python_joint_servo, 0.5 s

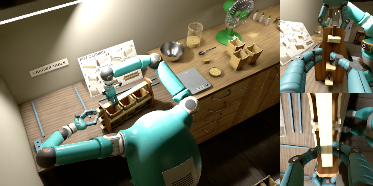R joints 140 26 -72 89 114 -95 -95, 374 117 219, 0 0 -100, -98 -17 0, 24, tips 0 -20 144, 12 21 146, -12 20 146. L joints 73 119 -81 127 -153 -55 -45, 370 227 171, 23 -97 -8, -97 -23 0, 19, tips 0 19 145, 12 -17 146, -12 -17 147. Torso joints 390. Base. Camera -603 417 1443, 59 -30 -75, -47 -88 -2
right.servo_j([2.435, 0.459, -1.264, 1.548, 1.992, -1.654, -1.655])
right.gripper.move(0.024)
right.move_thumb(0.000, -0.020, 0.144)
right.move_index(0.012, 0.021, 0.146)
right.move_middle(-0.012, 0.020, 0.146)
left.servo_j([1.274, 2.072, -1.407, 2.224, -2.674, -0.959, -0.780])
left.gripper.move(0.019)
left.move_thumb(0.000, 0.019, 0.145)
left.move_index(0.012, -0.017, 0.146)
left.move_middle(-0.012, -0.017, 0.147)
torso.move(0.390)
base.move(0.000, 0.000, 0.000)

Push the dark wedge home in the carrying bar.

right.servo_j([2.457, 0.458, -1.246, 1.518, 2.008, -1.683, -1.666])
right.gripper.move(0.034)
right.move_thumb(0.000, -0.026, 0.145)
right.move_index(0.012, 0.027, 0.147)
right.move_middle(-0.012, 0.026, 0.146)
left.servo_j([1.353, 2.262, -1.397, 2.149, -2.713, -1.171, -0.584])
left.move_thumb(0.000, 0.019, 0.146)
left.move_index(0.012, -0.018, 0.146)
